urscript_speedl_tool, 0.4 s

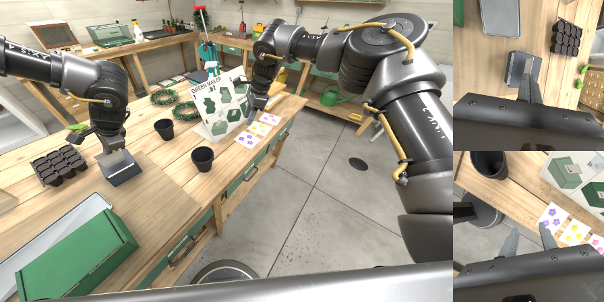R 91 376 530, -21 98 -1, -8 0 100, 41. L -420 392 363, -53 85 5, -62 -42 66, 0. Base. Camera 587, 0 74 68, 100 0 0

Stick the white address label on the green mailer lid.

speedl(in_tool([0.000, 0.000, 0.000, 0.00, 0.00, 0.00]), a=5) # right
rq_move(160) # right
speedl(in_tool([0.015, 0.026, -0.037, 0.00, 0.00, 0.00]), a=5) # left
rq_move(255) # left
set_base([0.000, 0.000, 0.000])
